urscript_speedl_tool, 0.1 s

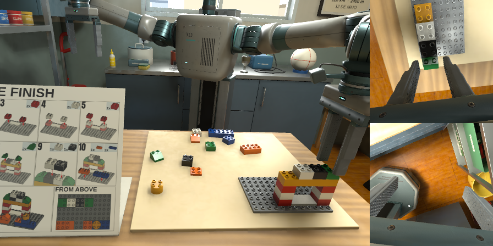R -401 128 991, 0 100 0, -90 0 44, 128. L 348 272 450, 0 100 0, -8 0 100, 47. Base. Camera 399, 2 39 92, 100 -5 0

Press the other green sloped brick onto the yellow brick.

speedl(in_tool([0.000, 0.000, 0.000, 0.00, 0.00, 0.00]), a=5) # right
rq_move(0) # right
speedl(in_tool([0.194, 0.117, -0.014, 0.00, 0.01, -1.03]), a=5) # left
rq_move(162) # left
set_base([0.000, 0.000, 0.00])
